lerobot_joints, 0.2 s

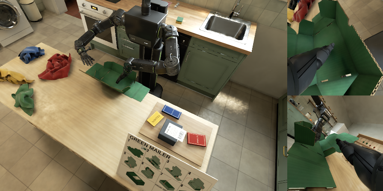R joints -17 56 10 104 127 -55 -79, 423 -297 878, 30 52 -80, 40 69 60, 23, tips 47 87 62, 23 120 81, 3 126 89, -15 122 82, -34 104 70. L joints 85 31 -105 116 73 -61 15, 390 37 844, -8 36 -93, -26 89 36, 25, tips 47 -87 63, 23 -121 81, -5 -129 85, -16 -121 83, -34 -103 71. Torso joints 691. Base. Camera 1068 487 1769, -54 -24 -81, -47 88 5
{"right_j1.pos": -16.7, "right_j2.pos": 55.9, "right_j3.pos": 10.1, "right_j4.pos": 104.0, "right_j5.pos": 126.6, "right_j6.pos": -55.4, "right_j7.pos": -78.9, "right_grip.pos": 29, "right_thumb_x.pos": 46.8, "right_thumb_y.pos": 87.2, "right_thumb_z.pos": 62.4, "right_index_x.pos": 22.8, "right_index_y.pos": 120.2, "right_index_z.pos": 81.0, "right_middle_x.pos": 3.5, "right_middle_y.pos": 126.1, "right_middle_z.pos": 89.2, "right_ring_x.pos": -14.9, "right_ring_y.pos": 121.9, "right_ring_z.pos": 81.8, "right_little_x.pos": -33.8, "right_little_y.pos": 104.5, "right_little_z.pos": 70.2, "left_j1.pos": 85.4, "left_j2.pos": 31.2, "left_j3.pos": -105.4, "left_j4.pos": 116.2, "left_j5.pos": 72.8, "left_j6.pos": -61.0, "left_j7.pos": 14.8, "left_grip.pos": 31, "left_thumb_x.pos": 46.9, "left_thumb_y.pos": -87.1, "left_thumb_z.pos": 62.8, "left_index_x.pos": 22.9, "left_index_y.pos": -120.7, "left_index_z.pos": 81.2, "left_middle_x.pos": -5.5, "left_middle_y.pos": -128.5, "left_middle_z.pos": 85.2, "left_ring_x.pos": -15.8, "left_ring_y.pos": -121.2, "left_ring_z.pos": 82.6, "left_little_x.pos": -33.7, "left_little_y.pos": -103.0, "left_little_z.pos": 71.3, "t1.pos": 691.3, "forward.pos": 0.0, "left.pos": 0.0, "turn_left.pos": 0.0}

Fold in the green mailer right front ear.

{"right_j1.pos": -16.1, "right_j2.pos": 54.9, "right_j3.pos": 10.0, "right_j4.pos": 103.5, "right_j5.pos": 127.0, "right_j6.pos": -55.8, "right_j7.pos": -80.0, "right_grip.pos": 29, "right_thumb_x.pos": 46.3, "right_thumb_y.pos": 87.1, "right_thumb_z.pos": 62.5, "right_index_x.pos": 22.2, "right_index_y.pos": 120.5, "right_index_z.pos": 81.7, "right_middle_x.pos": 3.5, "right_middle_y.pos": 128.7, "right_middle_z.pos": 85.6, "right_ring_x.pos": -15.2, "right_ring_y.pos": 121.8, "right_ring_z.pos": 81.4, "right_little_x.pos": -34.2, "right_little_y.pos": 104.4, "right_little_z.pos": 70.6, "left_j1.pos": 85.3, "left_j2.pos": 29.4, "left_j3.pos": -106.3, "left_j4.pos": 114.9, "left_j5.pos": 75.4, "left_j6.pos": -63.4, "left_j7.pos": 13.5, "left_grip.pos": 13, "left_thumb_x.pos": 46.8, "left_thumb_y.pos": -87.1, "left_thumb_z.pos": 62.7, "left_index_x.pos": 22.1, "left_index_y.pos": -120.8, "left_index_z.pos": 81.1, "left_middle_x.pos": 12.6, "left_middle_y.pos": -106.4, "left_middle_z.pos": 102.8, "left_ring_x.pos": -15.2, "left_ring_y.pos": -121.6, "left_ring_z.pos": 82.2, "left_little_x.pos": -34.0, "left_little_y.pos": -102.5, "left_little_z.pos": 70.9, "t1.pos": 690.6, "forward.pos": 0.0, "left.pos": -0.1, "turn_left.pos": 0.0}
